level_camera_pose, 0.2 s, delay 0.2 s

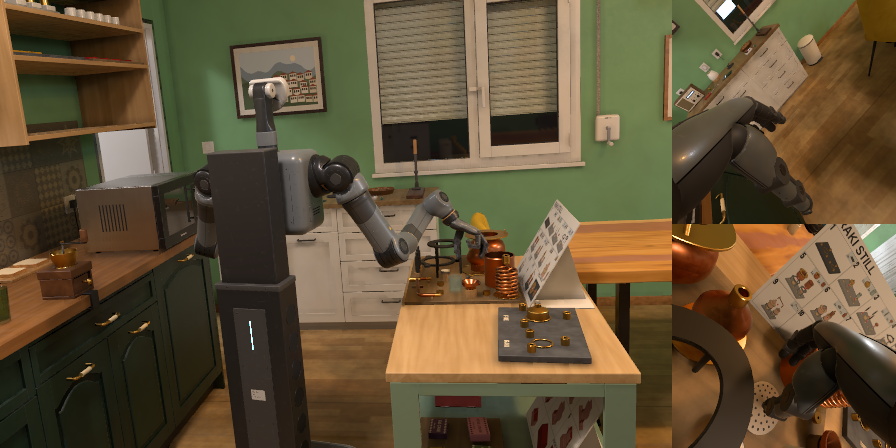R 427 578 2147, -1 99 -15, 100 0 -8, 60, tips 17 9 124, 27 85 125, 6 84 125, -13 41 67. L -374 408 2488, 0 100 0, -44 0 -90, 96, tips 17 13 122, 29 -106 123, 6 -107 125, -18 -107 121. Base. Camera 1464, -2 20 98, 100 8 0
R607645787499599485600500492060t500500500i500500500m500500500r500500500 L406602872500600500456500410096t500500500i500500500m500500500r500500500 B500500500

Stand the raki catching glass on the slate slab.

R596646781499600490600501501057t500502500i500499500m500498500r500499500
